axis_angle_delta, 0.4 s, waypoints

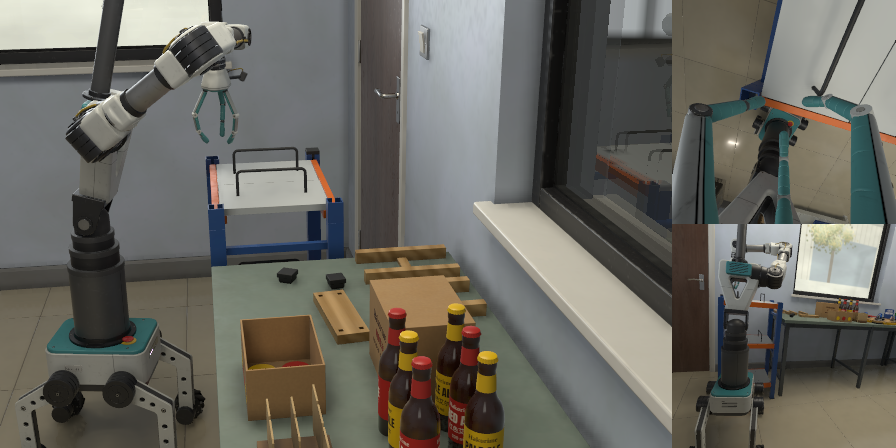R 369 92 981, -1 8 -100, -5 -100 -8, 61, tips 0 -38 200, 32 18 200, -32 18 200. Base. Camera 810 -2407 1620, -4 94 -34, 100 4 -1

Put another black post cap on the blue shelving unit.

position: 5.8 -12.7 1.3; rotation: 0.12 -0.29 -0.95 27.3; gripper: 6.1; thumb: 0.0 0.0 0.0; index: 0.0 0.0 0.0; middle: 0.0 0.0 0.0
base: 0.0 0.0 0.0
